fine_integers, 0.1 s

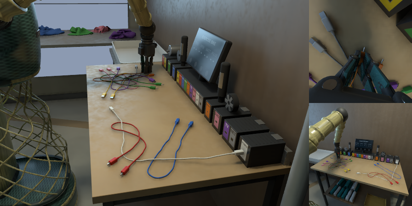R 732 79 22, -1 0 -100, 50 -87 0, 12. Base. Camera 564 -1401 523, 13 89 -43, 99 -13 2
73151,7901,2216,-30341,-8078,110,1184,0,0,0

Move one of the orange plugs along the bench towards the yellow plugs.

72953,7292,4501,-30357,-8011,106,0,-1,0,1
